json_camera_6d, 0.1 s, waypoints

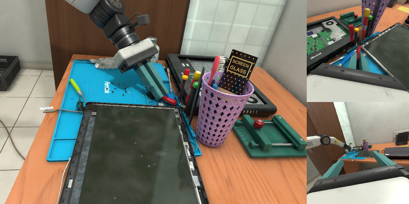R -547 -33 91, 82 -15 55, 55 50 -67, 110. L 19 -24 630, 55 84 1, -67 44 -59, 11. Camera 343, 12 -83 -54
{"right": {"position": [-0.547, -0.033, 0.091], "rotation": [0.176, -0.850, -0.496, 0.546, 0.504, -0.669], "gripper": 0.110}, "left": {"position": [0.019, -0.024, 0.630], "rotation": [0.498, -0.321, -0.806, -0.672, 0.444, -0.592], "gripper": 0.011}}

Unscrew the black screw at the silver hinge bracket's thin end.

{"right": {"position": [-0.547, -0.034, 0.091], "rotation": [0.175, -0.850, -0.496, 0.546, 0.503, -0.670], "gripper": 0.110}, "left": {"position": [0.021, -0.029, 0.628], "rotation": [0.502, -0.323, -0.802, -0.670, 0.441, -0.597], "gripper": 0.000}}
